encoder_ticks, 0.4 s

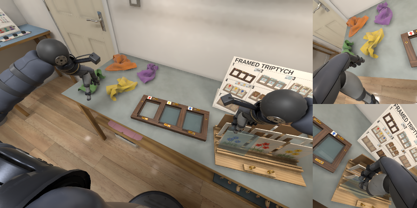R joints 87 50 -88 127 61 -90 79, 458 -168 190, -17 -5 -98, 98 -7 -16, 0, tips 15 40 125, 23 54 125, 6 53 126, -10 43 56, -22 42 51. L joints 1 74 16 123 62 -95 48, 423 436 226, -14 -6 -99, -90 -40 15, 96, tips 15 12 123, 21 -106 124, 4 -106 125, -13 -107 122, -28 -104 102. Torso joints 665. Base. Camera 124 27 613, 62 23 -75, 35 -94 0
3038,2612,1052,3493,2739,1023,2951,0,15,40,125,23,54,125,6,53,126,-10,43,56,-22,42,51,2056,2887,2229,3444,2756,972,2592,96,15,12,123,21,-106,124,4,-106,125,-13,-107,122,-28,-104,102,665,0,0,2048

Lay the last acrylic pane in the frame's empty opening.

3049,2320,1061,3303,2806,917,3076,0,16,56,119,22,47,122,6,45,121,-10,44,55,-22,42,51,2055,2886,2230,3444,2755,972,2591,96,15,12,123,21,-106,124,4,-106,125,-13,-107,122,-28,-104,102,665,0,0,2048
